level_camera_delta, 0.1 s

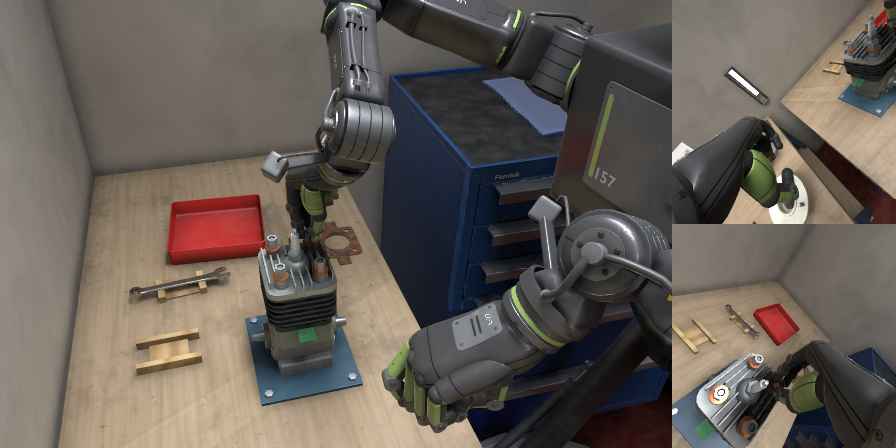R -39 502 698, 0 100 -1, -51 1 86, 4, tips 15 36 124, 24 55 125, 6 55 125, -10 43 56, -22 42 51. L 100 473 368, 0 100 0, 100 0 -1, 18, tips 17 -23 106, 17 -70 108, 6 -44 74, -10 -40 66, -21 -39 60. Base. Camera 706, 0 57 82, 100 0 0

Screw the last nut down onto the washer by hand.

R500500500498530498496t502514495i498493497m500495498r500500500l500500500 L500500500500500500501t500501500i500500500m500500500r500500500l500500500 B500500500
